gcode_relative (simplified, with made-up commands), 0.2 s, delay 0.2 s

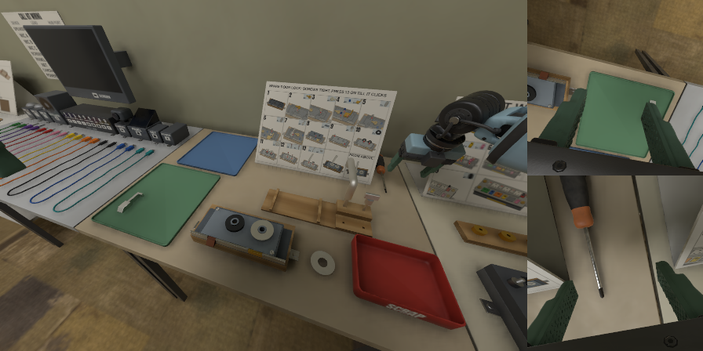R 617 -464 84, 29 -9 -95, -35 -94 -1, 80. L 402 298 305, 1 0 -100, 34 94 0, 56. Base. Camera 223 -5 418, 76 -4 -65, -5 -100 0

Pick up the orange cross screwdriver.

T1 G91 G1 X20.8 Y-7.9 Z-7.2
